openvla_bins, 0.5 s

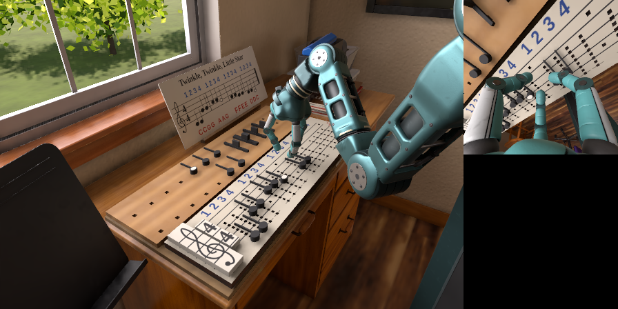R 146 -19 855, 2 84 53, 94 16 -29, 33, tips 0 -25 152, 21 12 152, -21 12 152. Base. Camera 528, -3 -85 -53

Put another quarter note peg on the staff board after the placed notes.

42 142 116 127 131 127 57 128 128 128 128 128 128 128 128 128 128 128 128
